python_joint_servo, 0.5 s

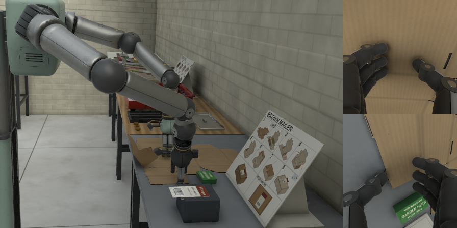R joints 61 49 -86 74 -54 11 29, 559 -262 830, 7 44 -89, 12 89 45, 39, tips 0 -29 145, 23 28 147, 0 28 147, -23 28 147. L joints 78 4 -115 61 -62 1 60, 566 36 821, 0 0 -100, -1 100 0, 40, tips 0 29 145, 23 -28 146, 0 -28 147, -23 -28 147. Torso joints 829. Base. Camera 252 -1653 1415, 18 95 -24, 98 -17 5
right.servo_j([1.070, 0.853, -1.506, 1.290, -0.940, 0.184, 0.511])
right.gripper.move(0.039)
right.move_thumb(0.000, -0.029, 0.145)
right.move_index(0.023, 0.028, 0.147)
right.move_middle(0.000, 0.028, 0.147)
right.move_ring(-0.023, 0.028, 0.147)
left.servo_j([1.366, 0.072, -1.999, 1.061, -1.082, 0.026, 1.049])
left.gripper.move(0.040)
left.move_thumb(0.000, 0.029, 0.145)
left.move_index(0.023, -0.028, 0.146)
left.move_middle(0.000, -0.028, 0.147)
left.move_ring(-0.023, -0.028, 0.147)
torso.move(0.829)
base.move(0.000, 0.000, 0.000)

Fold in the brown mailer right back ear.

right.servo_j([1.066, 0.829, -1.499, 1.301, -0.941, 0.165, 0.537])
right.gripper.move(0.042)
right.move_thumb(0.000, -0.032, 0.145)
right.move_index(0.023, 0.027, 0.147)
right.move_middle(0.000, 0.027, 0.147)
right.move_ring(-0.023, 0.027, 0.147)
left.servo_j([1.330, 0.024, -2.025, 0.985, -1.074, 0.034, 1.031])
left.gripper.move(0.054)
left.move_thumb(0.000, 0.034, 0.147)
left.move_index(0.023, -0.043, 0.149)
left.move_middle(0.000, -0.037, 0.150)
left.move_ring(-0.023, -0.035, 0.148)
torso.move(0.828)
